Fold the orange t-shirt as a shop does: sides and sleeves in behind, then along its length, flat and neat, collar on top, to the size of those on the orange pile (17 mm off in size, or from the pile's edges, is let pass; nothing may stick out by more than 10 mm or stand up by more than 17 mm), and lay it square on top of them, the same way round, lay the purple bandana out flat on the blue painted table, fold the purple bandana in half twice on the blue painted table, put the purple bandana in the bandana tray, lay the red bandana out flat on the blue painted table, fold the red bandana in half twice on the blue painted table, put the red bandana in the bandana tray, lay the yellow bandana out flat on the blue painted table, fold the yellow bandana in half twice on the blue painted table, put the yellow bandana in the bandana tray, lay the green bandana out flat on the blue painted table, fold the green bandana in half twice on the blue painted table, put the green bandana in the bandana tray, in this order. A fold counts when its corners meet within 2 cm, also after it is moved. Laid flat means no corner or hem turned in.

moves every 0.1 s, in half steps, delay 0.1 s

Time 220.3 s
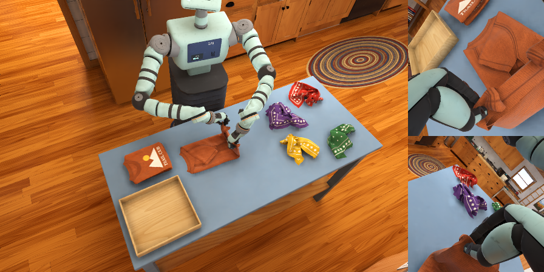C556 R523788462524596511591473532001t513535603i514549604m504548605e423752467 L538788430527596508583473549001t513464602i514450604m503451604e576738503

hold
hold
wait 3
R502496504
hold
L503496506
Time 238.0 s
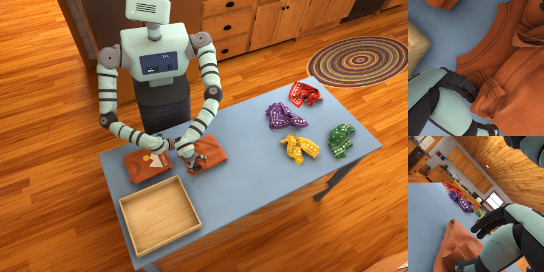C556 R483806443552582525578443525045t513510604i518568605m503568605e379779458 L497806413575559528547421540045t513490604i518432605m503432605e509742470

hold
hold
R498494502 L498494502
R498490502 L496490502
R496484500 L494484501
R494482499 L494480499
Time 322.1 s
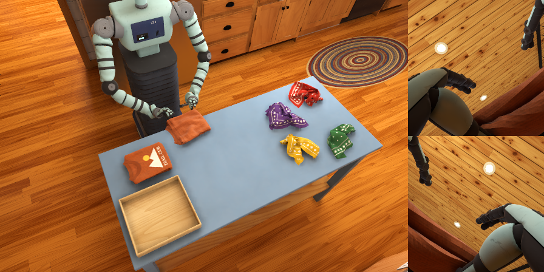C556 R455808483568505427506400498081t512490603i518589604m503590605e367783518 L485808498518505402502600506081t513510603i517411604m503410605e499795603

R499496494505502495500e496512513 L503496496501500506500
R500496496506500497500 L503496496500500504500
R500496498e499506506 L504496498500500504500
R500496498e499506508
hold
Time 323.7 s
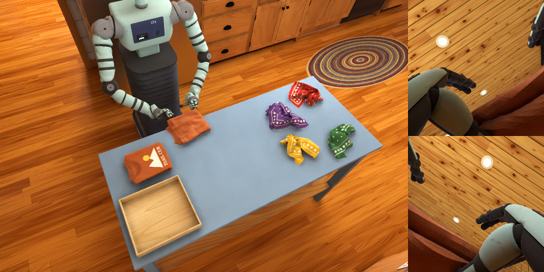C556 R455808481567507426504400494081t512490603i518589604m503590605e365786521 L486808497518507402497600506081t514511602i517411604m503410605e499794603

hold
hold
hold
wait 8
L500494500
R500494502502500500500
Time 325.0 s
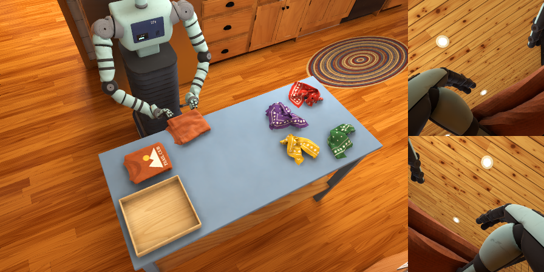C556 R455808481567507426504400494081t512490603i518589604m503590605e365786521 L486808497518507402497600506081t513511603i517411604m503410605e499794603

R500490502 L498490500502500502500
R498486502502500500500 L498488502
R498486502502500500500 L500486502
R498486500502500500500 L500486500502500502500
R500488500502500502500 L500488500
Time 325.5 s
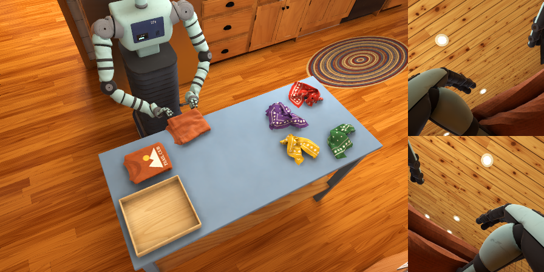C556 R455806482567509427504400492081t512490603i518589604m503590605e364785520 L486806496518508402496600508081t513511603i517411604m503410605e500794604

R500490502502500502500 L500490502502500502500
R500492500502500500500 L498492502
R501492496502500500500 L498494500502500502500
R503492494502500502500 L500494500
R503494494502500502500 L500494500502500500500
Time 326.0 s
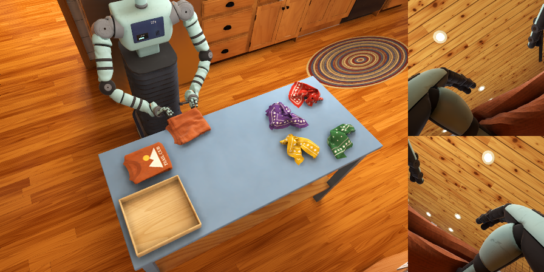C556 R456804481567511427505401489081t512490603i518589604m503590605e363784519 L486804496517511402494599510081t513511603i517411604m503410605e501794604

R503494494502500502500 L500494500502500500500
R503494494 L500494500502500502500
R501496494502500500500 L500494500
R501496496
L500496502
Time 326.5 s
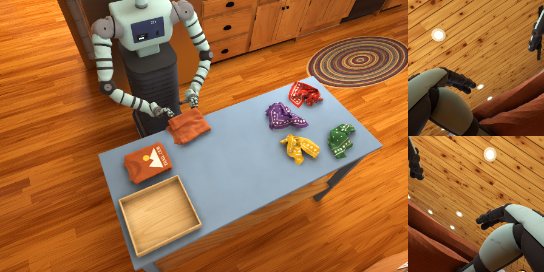C556 R457804478567513427505401487081t512490603i518589604m503590605e363783518 L486804496517513402494599512081t513511603i517411604m503410605e502794605

hold
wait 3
R498498502500500502500t500502501i500498501m500498500 L500498502502500500500t500498501i500502501m500501500
R498500502500502502500t500504501i500495501m500497500 L498500502t500497501i500505501
R498502502500502502500t500506501m500499500 L498502502502500500500t500493502i500507502m500502500
R498502502t500509502i500494501m500499500 L500504502t500496501i500505500m500505500
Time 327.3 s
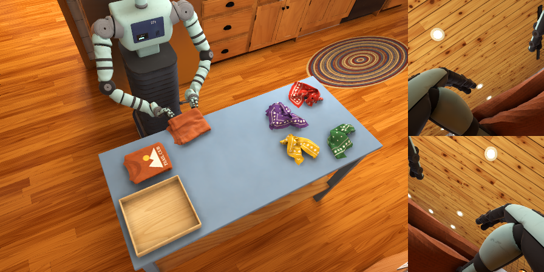C556 R457804478567514427506401487081t512491604i518588605m503588605e364783518 L486804496517514403494599513081t513510603i517413605m503411605e502793605

R498502502t500504500i500497500m500495500 L500504502t500496501
R498504502t500503500i500496500 L498502502502500502500t500495500i500503499m500505500
R498504502502500500500m500495500 L498502502m500505500
R498502502i500496500m500495500 L498502502t499496500i500504500m500505500
R500502502m500495500 L498502502t499496500m500505500
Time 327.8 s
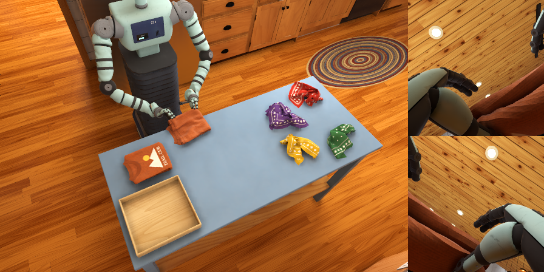C556 R457806478566515427507401486071t512497605i518580605m503583605e364783519 L486806496517516403493599515071t513502605i517420605m503417605e502794605

R500502502500500502500t500502499i500495500m500495500 L498502502t500498500i500504500m500501500
R498502502m500495500 L498502502502500500500t500494501i500506501m500502500
R498502502502500500500t500504500i500495500m500495500 L498502502t500497500i500505500m500505500
R498502502502500500500t500504500m500495500 L500502502t500497500
R500502502t500504500i500495500m500495500 L500502502t500496499i500504500m500505500
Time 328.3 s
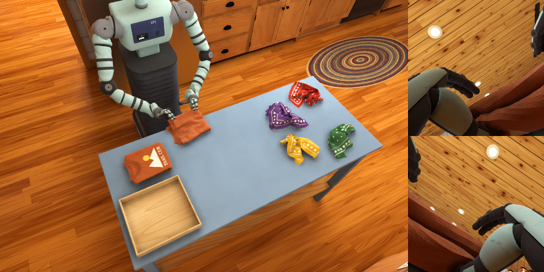C556 R457807479566516427507401485062t513501605i518574605m503576605e364784519 L486807496517517403493599516060t513497605i517427606m503422605e501794605

R500502502t500504500m500495500 L498502502502500502500t500498499m500505500
R499502504502500502500t500504500i500495500m500495500 L498502502t500497500i500505500m500505500
R498502502t500504500m500496500 L498502502t500495500m500505500
R498502502t500504500i500495500m500495500 L498502502t500495500i500505500m500505500
R498502502t500504500 L498502502m500505500
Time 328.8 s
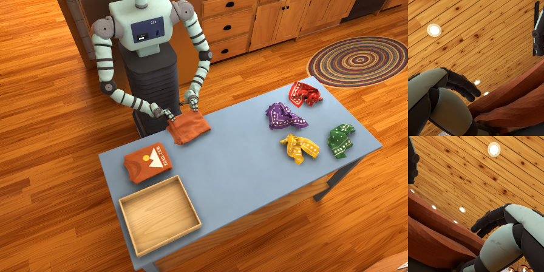C556 R457809479566518427508402484050t513506605i518568605m504569605e364784520 L486809496517518403492598517050t513493605i517432605m503430605e501794605

R498502502t500507500i500495500m500495500 L498502502502500500500t500496500i500505500m500505500
R498502502t500504500 L498502502t500495500m500505500
R498502502502500502500t500506500i500495500m500495500 L498502502i500505500m500505500
R500502502 L498502502500500502500t500496500m500505500
R498502502t500505500i500495500m500495500 L498502502t500496500i501505500m500505500
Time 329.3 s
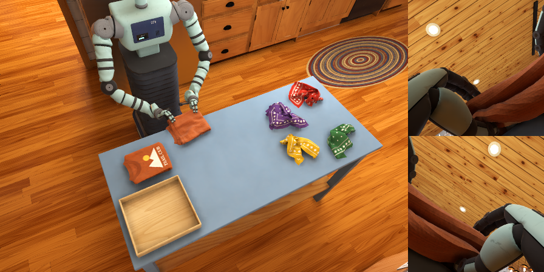C556 R457810479566519427509402483037t513512605i518562605m504562605e364785520 L486810496517519403492598517037t513487604i517438605m504437605e501794605

R498502502t500505500 L500502504502500500500t500496500m500504500
R498502502t500505500i500495500m500495500 L500502504t500495500i500505500m500505500
R498502502502500500500t500505500 L498502502t500495500
R498502502t500505500i500495500m500495500 L498502502500500502500t500495500i500505500m500505500
R498502502t500506500 L498502502t500495500
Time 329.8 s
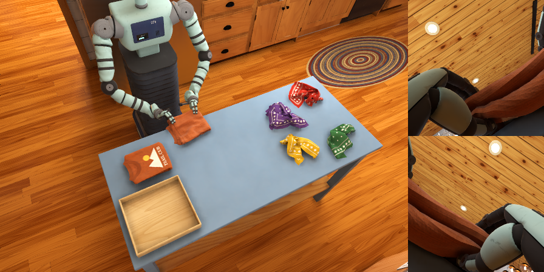C556 R457812479566519427509402482026t513518605i517556605m504557605e365785521 L486812497517520403492598519026t513482605i518444605m504443605e500795605

R498502502500500502500t500506500i500495500m500495500 L498502502502500500500t499495500i500505500m500505500
Rt500506500i500495500m500495500 L498500502t499495500i500505500m500505500
R500500502t500506500i500494500m500495500 L498500502t500495500i500505500m500505500
Rt500506500i500494500m500495500 Lt500495500i500506500m500505500
R498498502t500507500i500494500m500495500 L500498502t500494500i500506500m500506500
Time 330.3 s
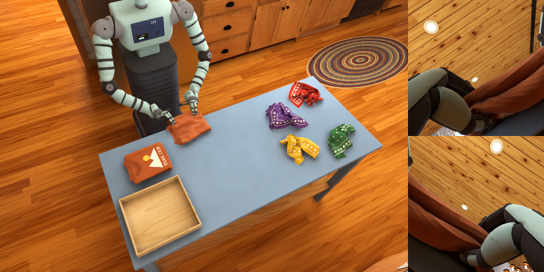C556 R456813479566520428510402482011t513526605i518550606m504549605e365785521 L486813497517521404491598520012t513475605i518451606m504451606e500795606

Rt500508499i500493499m500494499 Lt500494500i500506500m500506500
Rt500505499i500492498m500494499 Lt500493500i500507499m500506500
Ri500494498m500493499 Li500508498m500507499
Rt500505498i500496499m500493499 Lt500493498i499505498m500503498
Rm500493499 Lt501487496i499508497m500506497
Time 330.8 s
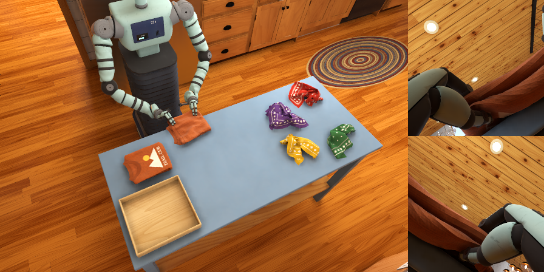C556 R456813479566520428510402481007t513525606i518546606m503545606e365786521 L486813497517521404491598520005t513473606i519456606m503456607e500795606

Rt500512497i499494498m500498498 Lt501482495i498511496m501507497
Rt501517496i499491497m501497497 Lt501481494i498512495
Rt501520494i499490496m501496496 Lm501507496
Lm500507496
hold
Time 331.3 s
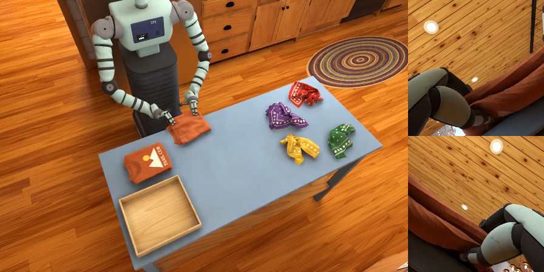C556 R456813479566520428510402482006t513526606i518545606m504544606e365786521 L486813497517521404491598520003t513472606i517456606m504457607e500795606

hold
R500496502502500500500 L498494500500500502500
R500492502504500501500m500494497 L500492500502500504500
R500488500506500503500 L500490500506500503500
R500486498509500505500 L500488500509500505500
R501484496511500507500e489480479 L502484498511498507500
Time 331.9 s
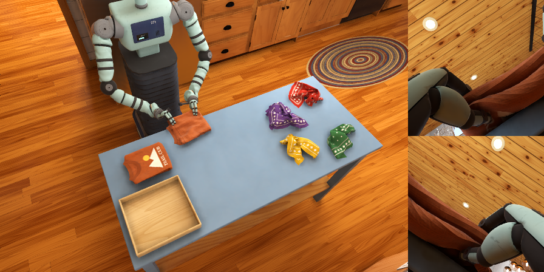C556 R457813479566523428511403479006t513526606i519545606m504544606e364785520 L486813497517523404489597521003t512472606i516455606m503457607e501795606

R501482496513500508500 L504480498513500508500
R501478496515500510500 L504478498515500510500
R501476496516500512500 L501478496517500510500
R503474496518500512500 L503476496518500512500
R503474496520500512500 L503476496518500512500
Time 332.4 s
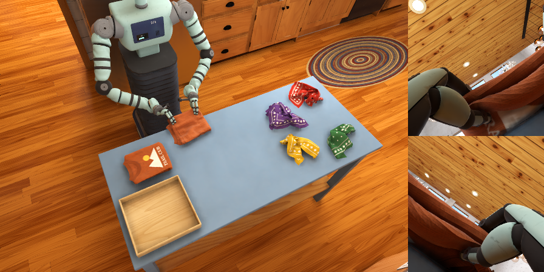C556 R457808478563538432520408466005t513526606i519545606m503544606e359779515 L487809495514538409481592535003t512472606i516456606m503457607e504794610

R503474494518500512500 L503474494518500512500
R503474494517500510500 L503474494518500512500
R503474496517500510500 L503476494516502512500
R503474494518500512500e497468478 L503476494515502510500
R505476493517500510500e501468478 L505476493517500510500
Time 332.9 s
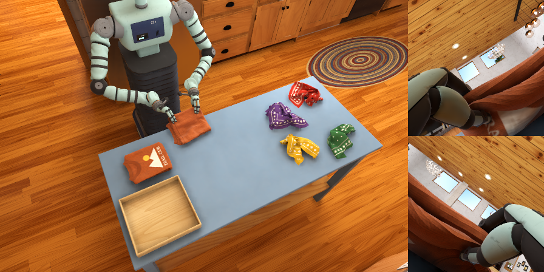C556 R458803476557556440529418450005t513526606i519544606m503544606e356773510 L488803494508554416471582550003t512472606i516456606m503457607e506792610

R505474491515500510500 L505476493517500510500
R505474491515500510500 L505474491517502510500
R505474491517502510500 L507474489517502510500
R507472489518502512500 L507474489518500512500
R507472489518502512500 L507472489518500512500
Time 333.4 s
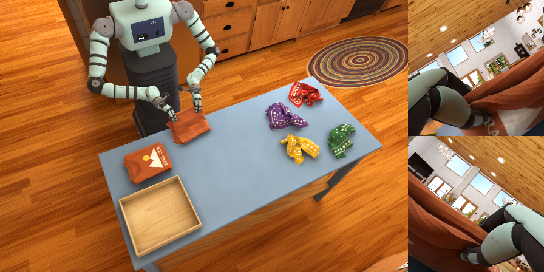C556 R460797474551570451536430438005t513526606i519544606m503544605e356765505 L489798491502568426465569563003t512472606i516456606m503457607e513787605

R507470489517502510500 L508472487517502510500
R506470487517500510500e514456480 L508472487517502510500
R506470487518500512500 L506472487518502512500
R506470487520502512500 L508470487518502512500e524458469
R507470489520502512500 L509470489520500512500e522456467
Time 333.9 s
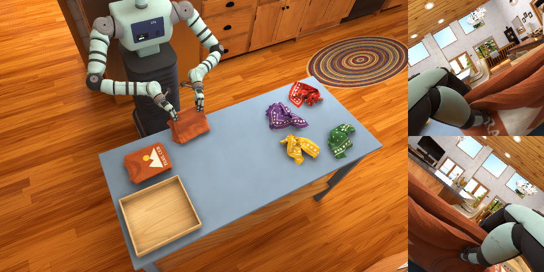C556 R462791470542583463542446427005t513526606i519544606m503543605e359754500 L491791487493579439459554574003t512472606i516456606m503457607e519778598

R505472489518500512500 L507472489520500512500e518458468
R505472489518500512500 L507472489518502512500
R505472489520502512500 L507474489517502510500
R505472491520502512500 L505472489519502510500
R505472491520502512500 L505472491520502512500
